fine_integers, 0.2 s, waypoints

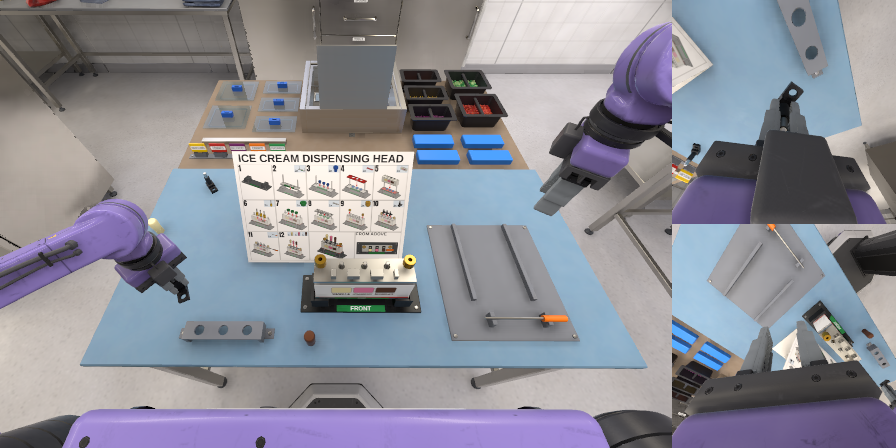R 420 -346 347, 0 0 -100, -83 56 0, 36. L 365 342 129, 0 0 -100, -78 63 0, 15. Base. Head 0 55. Camera 122 0 694, 58 0 -82, 0 -100 0
41992,-34616,34659,-14747,27738,22,3596,36461,34190,12902,-13480,28354,21,1461,0,0,0,8,9581

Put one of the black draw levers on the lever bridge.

41979,-34661,34650,-14747,27738,36,3596,37677,30453,14145,-16533,26690,23,0,-1,0,-4,13,9554
